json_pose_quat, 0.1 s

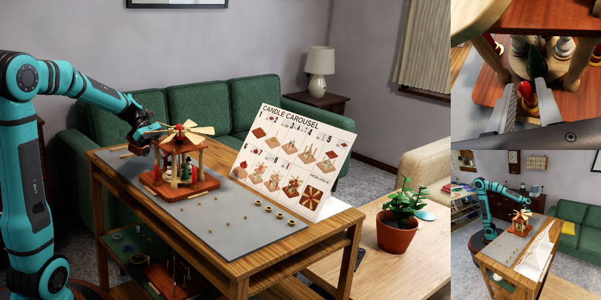R 559 84 93, 24 -73 -64, -95 -32 0, 24. Base. Camera -205 -1133 675, 61 70 -36, 77 -64 4
{"arm": {"position": [0.559, 0.084, 0.093], "rotation": [0.250, 0.736, -0.527, 0.344], "gripper": 0.024}, "base": [0.000, 0.000, 0.000]}

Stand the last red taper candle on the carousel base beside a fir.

{"arm": {"position": [0.552, 0.109, 0.116]}}
